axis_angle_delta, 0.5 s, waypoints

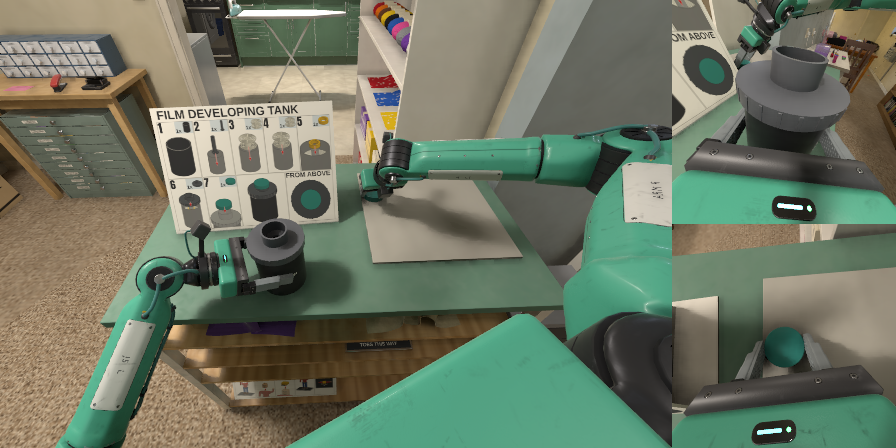R 647 -407 867, 53 -15 -83, -26 -96 0, 56. L 497 -82 905, -4 -97 -25, -100 4 -1, 98. Camera 128 -37 1365, 64 -30 -71, -43 -90 0

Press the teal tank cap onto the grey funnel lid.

right position: -1.8 3.0 6.3; rotation: 0.01 0.01 1.00 6.4; gripper: 4.4
left position: 0.0 0.0 -0.1; rotation: 0.81 -0.59 0.06 0.2; gripper: 8.6
